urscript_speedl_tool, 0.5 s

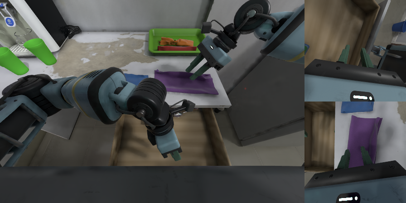R 155 302 327, -52 85 -9, -21 -2 98, 34. L 70 369 55, 38 86 -35, 13 -42 -90, 34. Base. Head 0 57. Camera 501, 0 84 54, 100 0 0

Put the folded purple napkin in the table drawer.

speedl(in_tool([-0.003, 0.029, -0.004, 0.23, -0.09, -0.41]), a=5) # right
rq_move(177) # right
speedl(in_tool([0.069, -0.046, -0.088, 0.37, 0.25, -0.26]), a=5) # left
rq_move(176) # left
set_base([0.000, 0.000, 0.000])
set_head([0.00, 0.00])
